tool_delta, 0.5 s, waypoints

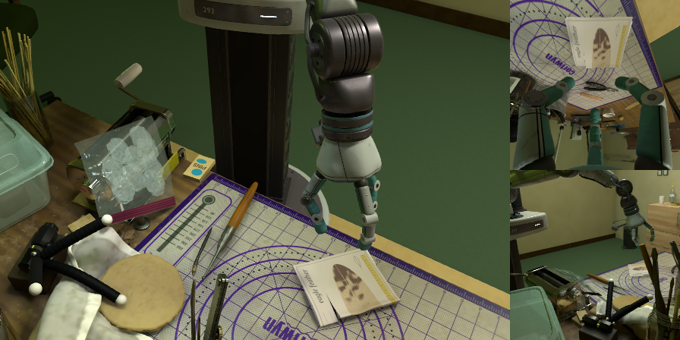R 120 485 411, 10 94 -33, 96 -17 -20, 60, tips 0 -37 123, 32 18 123, -32 18 123. Camera 618, 0 68 73, 100 0 0

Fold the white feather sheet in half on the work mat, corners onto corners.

done
